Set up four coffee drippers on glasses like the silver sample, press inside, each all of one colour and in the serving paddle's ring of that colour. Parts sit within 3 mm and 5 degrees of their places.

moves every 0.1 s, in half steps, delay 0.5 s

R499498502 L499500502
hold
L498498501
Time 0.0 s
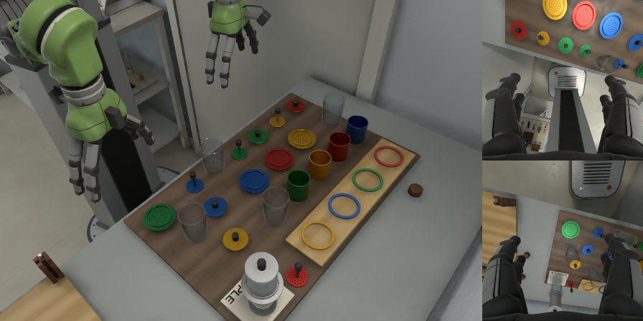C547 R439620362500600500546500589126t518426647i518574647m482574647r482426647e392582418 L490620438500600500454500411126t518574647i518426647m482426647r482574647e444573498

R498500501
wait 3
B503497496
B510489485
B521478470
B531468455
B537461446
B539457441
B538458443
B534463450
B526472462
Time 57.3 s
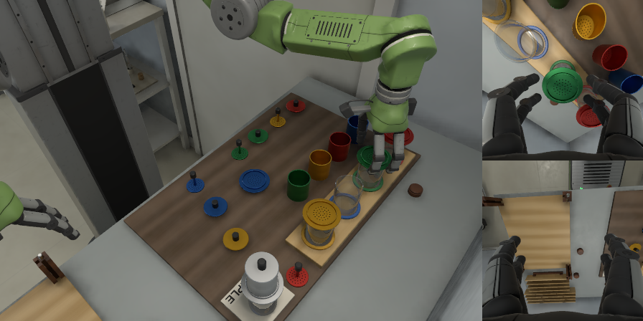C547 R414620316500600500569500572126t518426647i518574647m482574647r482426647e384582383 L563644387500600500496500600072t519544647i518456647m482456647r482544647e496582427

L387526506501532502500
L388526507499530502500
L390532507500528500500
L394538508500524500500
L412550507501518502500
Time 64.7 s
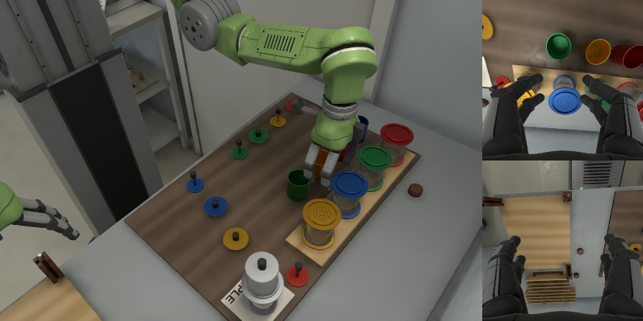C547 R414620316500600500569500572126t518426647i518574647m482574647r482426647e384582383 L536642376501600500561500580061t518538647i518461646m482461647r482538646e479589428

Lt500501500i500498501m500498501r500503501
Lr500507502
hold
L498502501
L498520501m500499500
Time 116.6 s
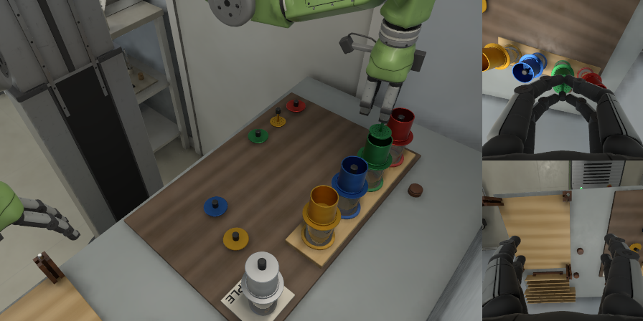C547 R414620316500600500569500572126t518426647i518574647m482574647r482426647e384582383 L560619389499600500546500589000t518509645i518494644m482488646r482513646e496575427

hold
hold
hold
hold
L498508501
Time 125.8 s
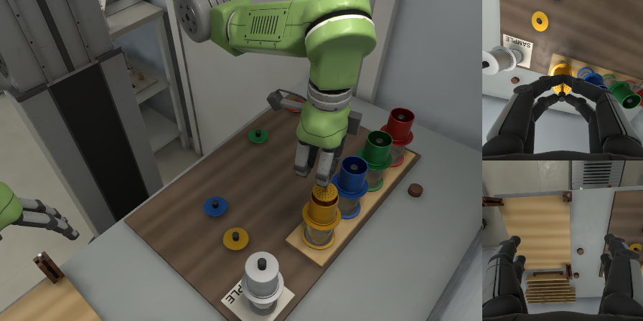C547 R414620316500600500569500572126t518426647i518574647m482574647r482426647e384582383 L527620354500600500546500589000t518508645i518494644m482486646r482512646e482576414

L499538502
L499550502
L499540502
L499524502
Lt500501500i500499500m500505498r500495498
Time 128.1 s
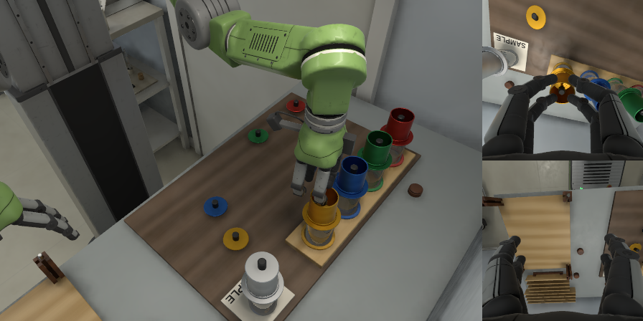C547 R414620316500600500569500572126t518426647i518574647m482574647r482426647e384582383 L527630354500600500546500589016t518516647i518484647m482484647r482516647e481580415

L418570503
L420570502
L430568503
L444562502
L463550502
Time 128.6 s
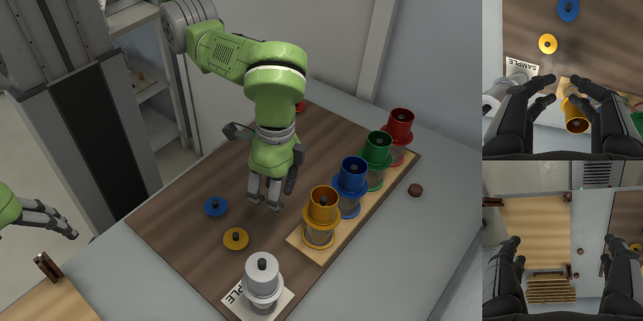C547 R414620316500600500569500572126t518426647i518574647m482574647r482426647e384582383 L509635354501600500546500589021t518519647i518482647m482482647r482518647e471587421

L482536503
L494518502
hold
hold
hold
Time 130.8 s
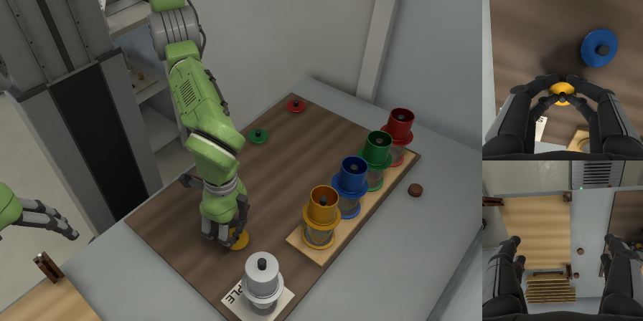C547 R414620316500600500569500572126t518426647i518574647m482574647r482426647e384582383 L486665354500600500546500589009t518512647i518487647m482487648r482514647e462594427

L501436502
L501414504
L505400503
L515400502
L540410501
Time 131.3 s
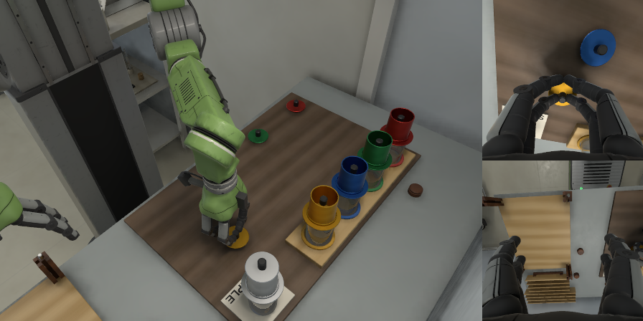C547 R414620316500600500569500572126t518426647i518574647m482574647r482426647e384582383 L486664354500600500546500589000t518509645i518494644m482488647r482513647e462594427

L566424500
L585438500
L594450502
L599460503
L596464501
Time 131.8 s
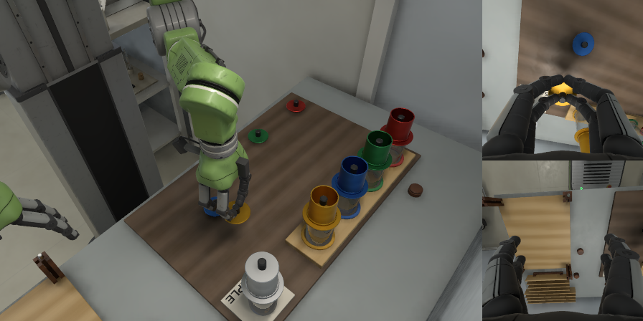C547 R414620316500600500569500572126t518426647i518574647m482574647r482426647e384582383 L487642354500600499546500589000t518509645i518494644m482488647r482513647e462591427

L592474502
L582484501
L557500502
L530512502
L509512504
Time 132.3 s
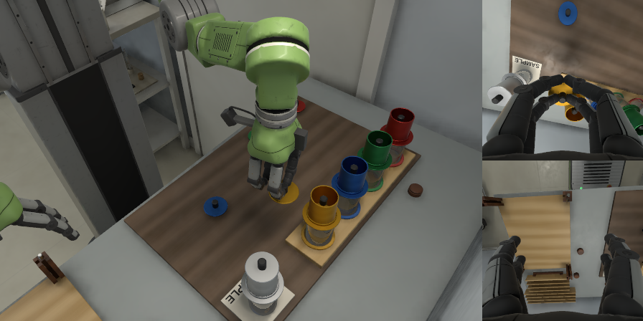C547 R414620316500600500569500572126t518426647i518574647m482574647r482426647e384582383 L509627354500600500546500589000t518509645i518494644m482488647r482513647e472584419

L501504502
hold
hold
hold
hold
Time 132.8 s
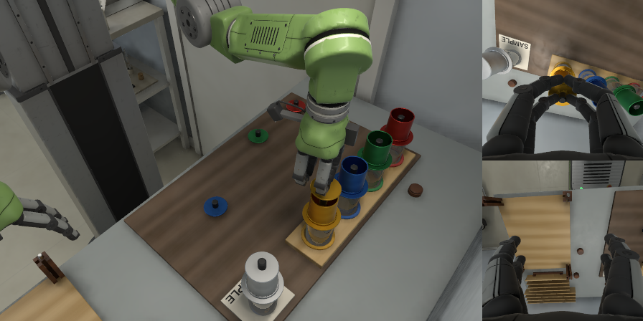C547 R414620316500600500569500572126t518426647i518574647m482574647r482426647e384582383 L527625354500600500546500589000t518509645i518494644m482488647r482513647e482579414

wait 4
L499506502
L499516502
L501520502
L501518502m500508497
L501510502t500502501i500497501m500505498r500495498
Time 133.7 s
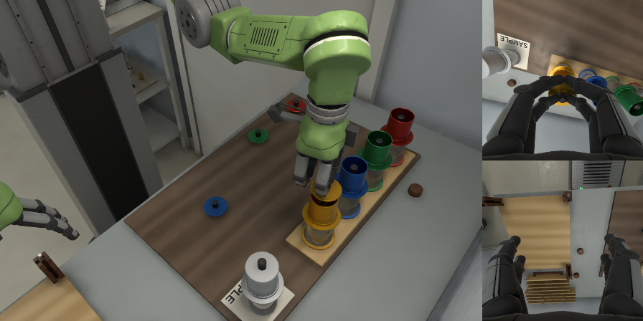C547 R414620316500600500569500572126t518426647i518574647m482574647r482426647e384582383 L527626354500600500546500589000t518509645i518494644m482488647r482513647e482579414

L499504502t500507501i500492501m500498499r500501499
Lt500510502i500488502m500494500r500505500
Li500489502m500494500r500506500
Lm500494501
Lm500497500
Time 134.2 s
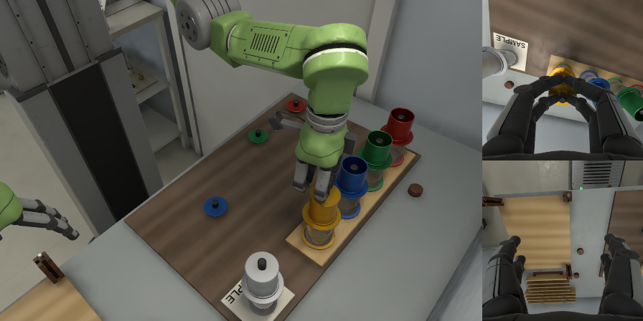C547 R414620316500600500569500572126t518426647i518574647m482574647r482426647e384582383 L527630354500600500546500589000t518509645i518494644m482488647r482513646e482580415

L498498501m500499500r500501500
L491488505
L478478510i500501500m500501500r500499500
L452492520
L429514529
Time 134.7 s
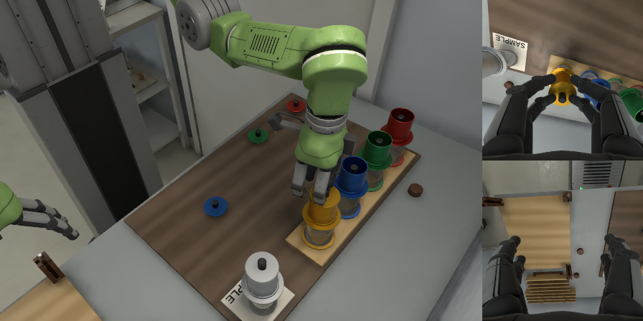C547 R414620316500600500569500572126t518426647i518574647m482574647r482426647e384582383 L527630354500600500546500589021t518519647i518482646m482481647r482519646e482581415

L416534535
L417542536
L417550536
L418552534
L418552532
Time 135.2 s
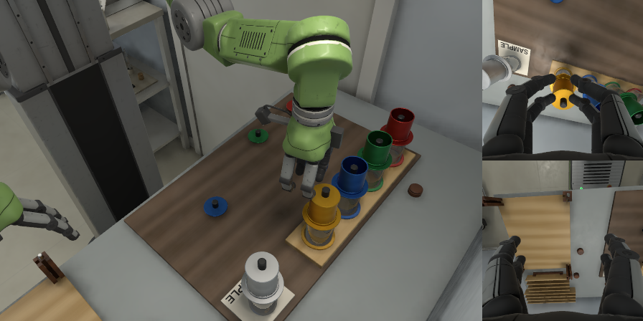C547 R414620316500600500569500572126t518426647i518574647m482574647r482426647e384582383 L521629356500600500546500589021t518519647i518482647m482481647r482519646e479582417

L416550535
L416550535
L418552534
L428552531
L441548525
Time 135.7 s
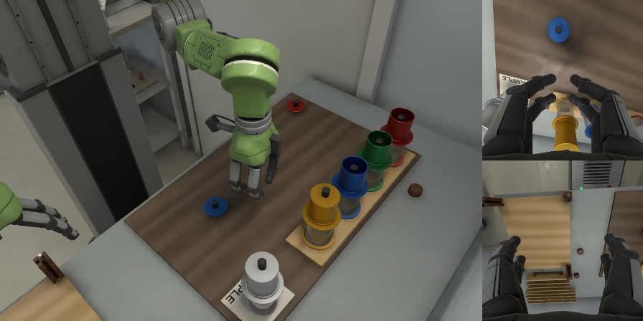C547 R414620316500600500569500572126t518426647i518574647m482574647r482426647e384582383 L501639364501600500546500589021t518519647i518482646m482481647r482518646e465591431

L461540515
L478530510
L491516505
hold
hold
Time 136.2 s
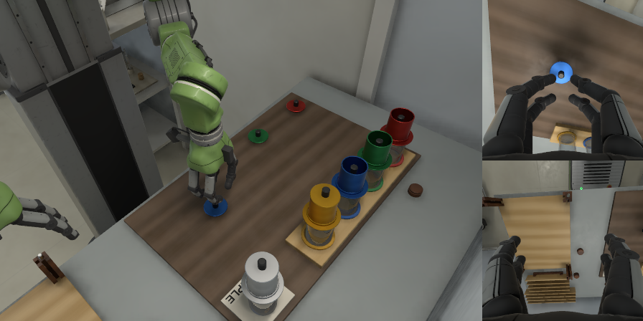C547 R414620316500600500569500572126t518426647i518574647m482574647r482426647e385582383 L478655374501600500546499589021t518519647i518482646m482481647r482518646e456597446

hold
L499514502
L499528502t500497500i500503500m500503500r500498500
L499528502t500495500i500505500m500505500r500495500
L498516501t500495500m500505500
L500508500t500495500i500505500m500505500r500495500
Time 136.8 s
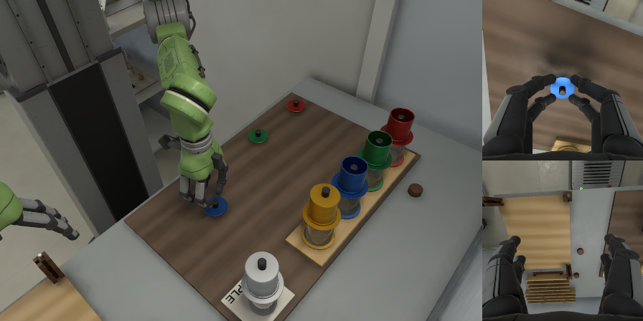C547 R414620316500600500569500572126t518426647i518574647m482574647r482426647e385582382 L474660375500600500546500589021t518519647i518482646m482481647r482518646e454598450

Lt500495500i500505500m500505500r500495500
Lt500499499i500501499m500502499r500499499
Lt500497498i500505497m500506497r500494497
L499496502t500497498i500506497m500508496r500492496
L503482503t500496499i500506498m500509497r500491497
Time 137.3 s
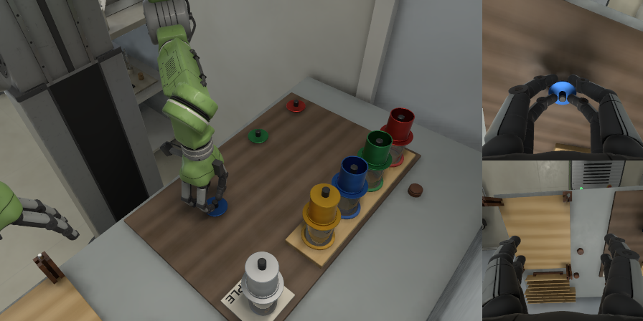C547 R414620316500600500569500572126t518426647i518574647m482574647r482426647e385582383 L474665375500600500546500589013t518515647i518486647m482485647r482515647e454598450

L511462501t500497499
L534442501
L556430498
L574430497
L589434497
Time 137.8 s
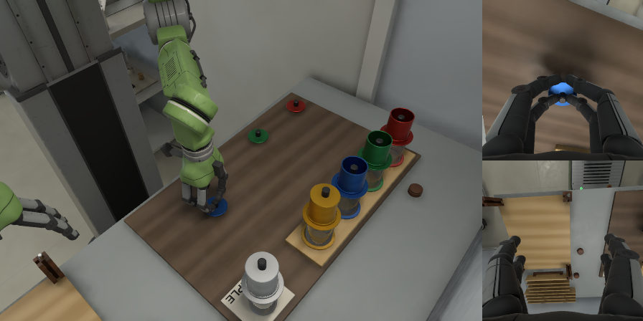C547 R414620316500600500569500572126t518426647i518574647m482574647r482426647e385582383 L474665375500600500546500589002t518510645i518492644m482487646r482513646e454598450

L597440497
L597442497
L597442497
L597442497
L597444497
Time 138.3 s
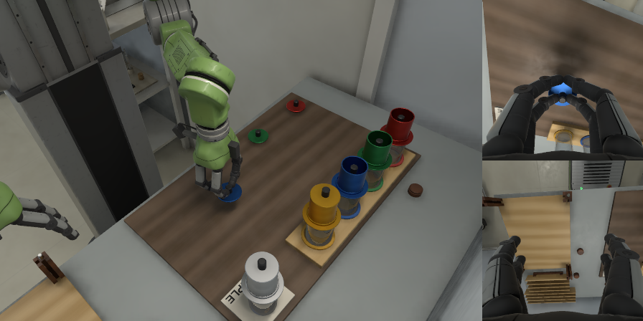C547 R414620316500600500569500572126t518426647i518574647m482574647r482426647e385582383 L483653375500600500546500589000t518508645i518494644m482487647r482513646e456596446

L597444497
L597444497
L597448497
L593464496
L583484499
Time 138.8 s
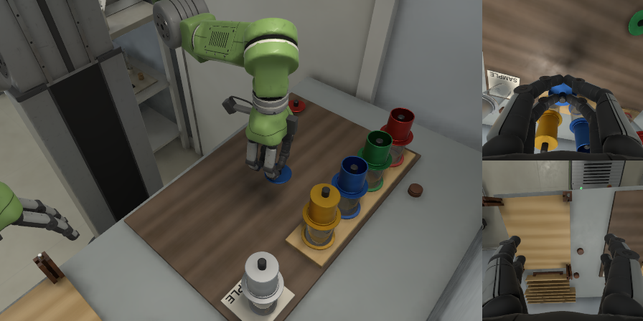C547 R414620316500600500569500572126t518426647i518574647m482574647r482426647e384582383 L511636373500600500546500589000t518508645i518494644m482487647r482513646e467591434

L552508500
L523522500
L502518501
hold
hold
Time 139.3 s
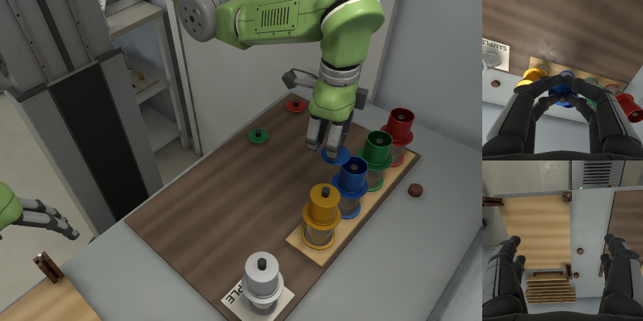C547 R414620316500600500569500572126t518426647i518574647m482574647r482426647e384582383 L536623372499600500546500589000t518508645i518494644m482487647r482513646e483581423

hold
hold
hold
hold
L499500502
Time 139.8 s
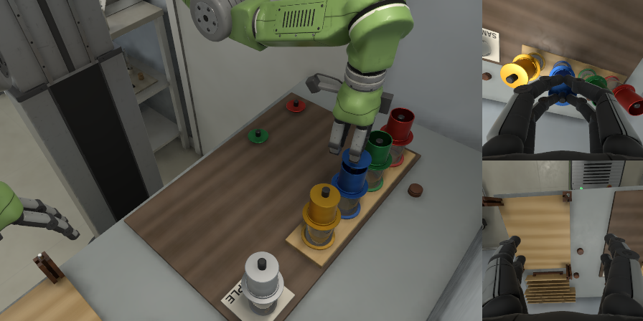C547 R414620316500600500569500572126t518426647i518574647m482574647r482426647e384582383 L544626371500600500546500589000t518508645i518494644m482487647r482513646e488580422

L499504502
L499512502
L498518501
L498520501
L500514500
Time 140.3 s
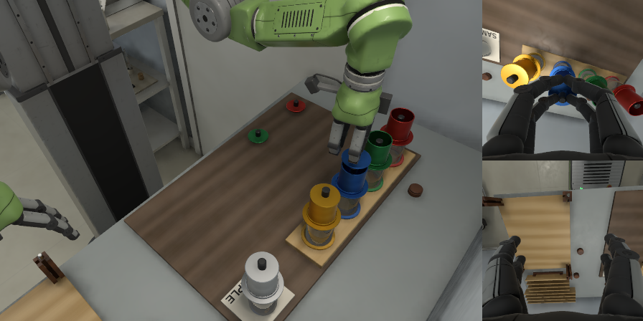C547 R414620316500600500569500572126t518426647i518574647m482574647r482426647e384582383 L544626371500600500546500589000t518508645i518494644m482487647r482513646e488580422

L499506502
L498500501t501500500i500501500m500507497r500493497
Lt500505501i500495501m500502499r500498499
L498500501t500509502i500489502m500496500r500504500
L499500502t500510501i500488502m500494500r500505500
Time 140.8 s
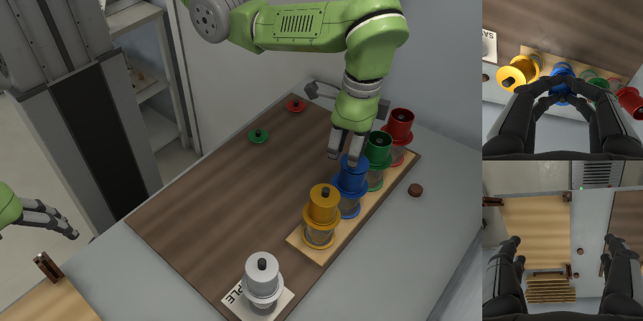C547 R414620316500600500569500572126t518426647i518574647m482574647r482426647e384582383 L544629371500600500546500589000t518508645i518494644m482487647r482513646e487581422

Lt500507501m500493500r500506500
Li500495501m500496500r500504500
Lr500502500
hold
hold
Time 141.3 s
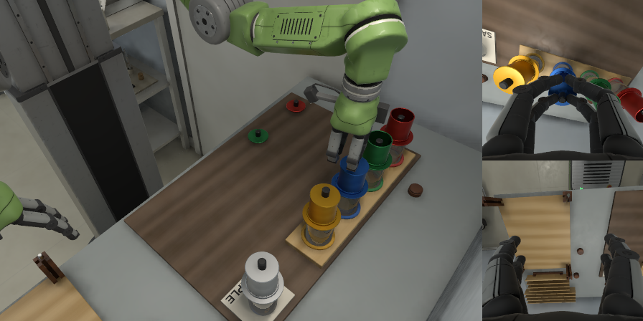C547 R414620316500600500569500572126t518426647i518574647m482574647r482426647e384582383 L544631371500600500546500589006t519512646i518490645m482486646r482514646e487582422

hold
L494482508
L486470517i500501500
L468480540m500501500r500499500
L450502564e452516549
L442524579
L438538582
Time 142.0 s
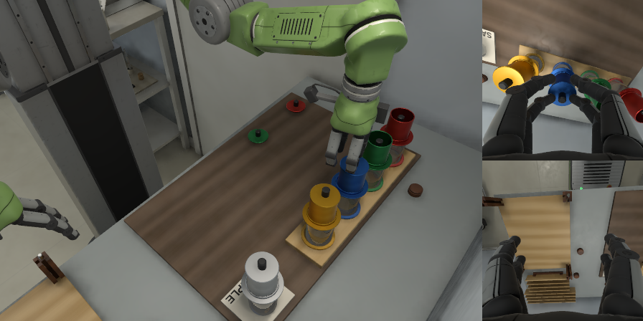C547 R414620316500600500569500572126t518426647i518574647m482574647r482426647e384582383 L544631371500600500546500589022t519519647i518481647m482481646r482520646e487582422

L438546582i500499500
L440548580
L442548579
L442548579
L440548580
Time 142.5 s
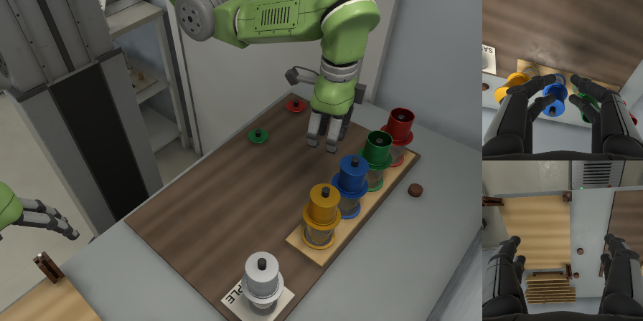C547 R414620316500600500569500572126t518426647i518574647m482574647r482426647e384582383 L535629383500600499546500589021t519519647i518482647m482482646r482519646e477585432

L438548580
L440548580
L439548578
L446546572
L453542561
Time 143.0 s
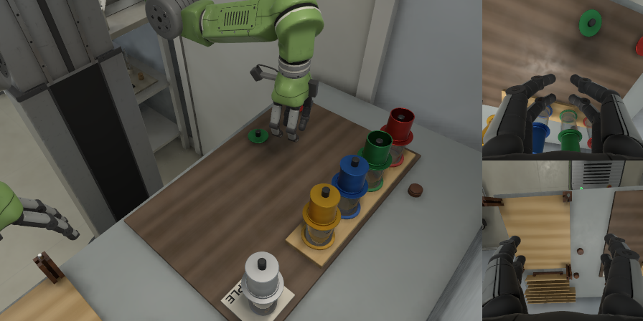C547 R414620316500600500569500572126t518426647i518574647m482574647r482426647e384582383 L521640402500600500546500589022t519519647i518481647m482482646r482519646e458592449

L467534543
L481526526
L491516513
hold
hold
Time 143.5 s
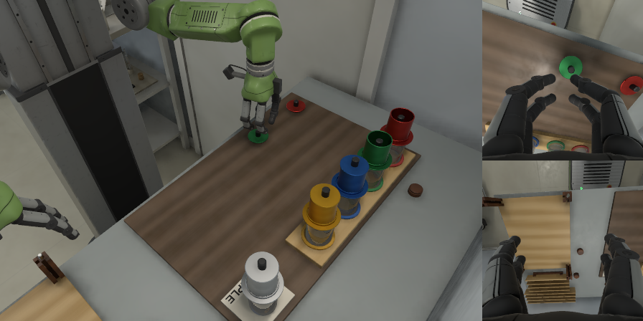C547 R414620316500600500569500572126t518426647i518574647m482574647r482426647e384582383 L504654425500600500546500589022t519519647i518481647m482482646r482519646e436592461

hold
hold
hold
L500500500
L499500498
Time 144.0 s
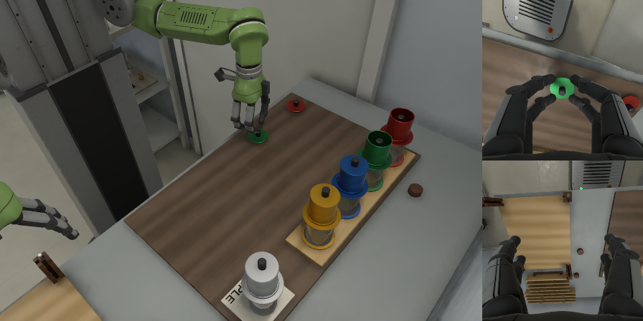C547 R414620316500600500569500572126t518426647i518574647m482574647r482426647e384582383 L499660431500600500546500589022t519519647i518481647m482482646r482519646e429591463

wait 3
L500514500
L500528500t500497500i500503500m500502500r500498500
L498528501t500495500i500505500m500505500r500496500
L498518501t500495500i500505500
L500508500t500495500i500505500m500505500r500496500
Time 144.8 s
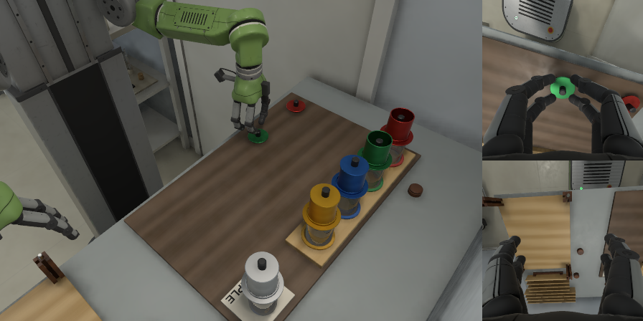C547 R414620316500600500569500572126t518426647i518574647m482574647r482426647e384582383 L499660431500600500546500589022t519519647i518481647m482482646r482519646e429591463

L500502500t500495500i500505500m500505500r500496500
Li500505500r500496500
Lt500499499i500503499m500503499r500498499
L500498500t500497498i500506497m500507497r500493497
L502484499t500497498i500506497m500508496r500492497
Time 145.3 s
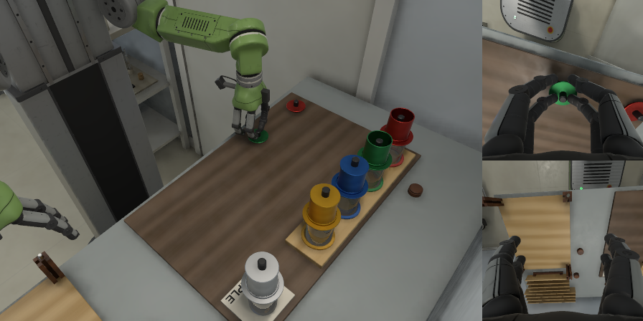C547 R414620316500600500569500572126t518426647i518574647m482574647r482426647e384582383 L499665431500600500546500589013t519514647i518485647m482486646r482516646e430592463

L509466495t500496499i500506498m500509497r500491497
L525446485t500497499i500504499m500509497
L540436472
L557436461t500501500i500499500m500505498r500495498
L568440455t500501500
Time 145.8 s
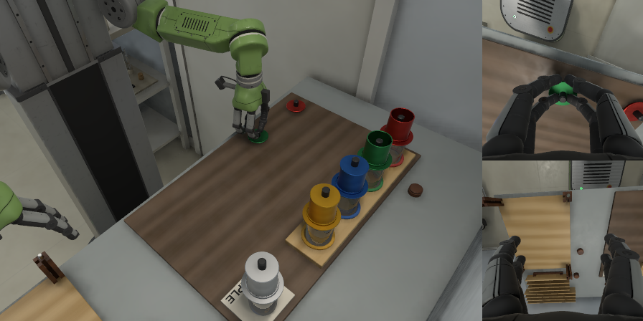C547 R414620316500600500569500572126t518426647i518574647m482574647r482426647e384582383 L499665431500600500546500589001t519509645i518492645m482488647r482514646e430592463

L573446452
L575450449t500497499i500503499m500509497r500491497
L575450449
L575448451
L573448452t500500501i500499500m500505498r500495498
